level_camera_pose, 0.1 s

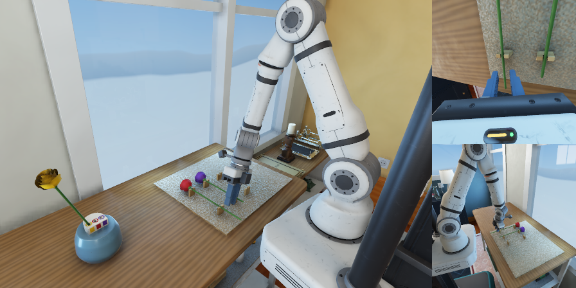R 72 544 688, -21 93 -32, 62 38 69, 21. Camera 616, 2 43 90, 100 -4 0
R518636422479593468562538569021

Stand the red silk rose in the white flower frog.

R517638422
